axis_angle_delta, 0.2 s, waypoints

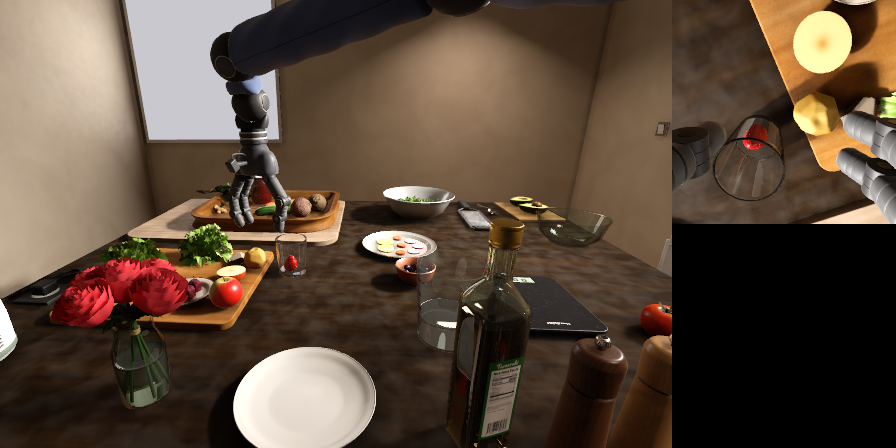R 1025 -275 1083, 0 -1 -100, 95 32 -1, 85, tips 0 -55 177, 15 53 178, -15 52 178. Camera 307 98 1334, 72 -61 -31, -65 -76 -1

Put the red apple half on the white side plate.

position: 0.8 4.7 -0.7; rotation: 0.46 0.30 0.84 0.8; gripper: 8.6; thumb: 0.0 0.0 0.1; index: 0.0 0.1 0.0; middle: 0.0 0.1 0.0
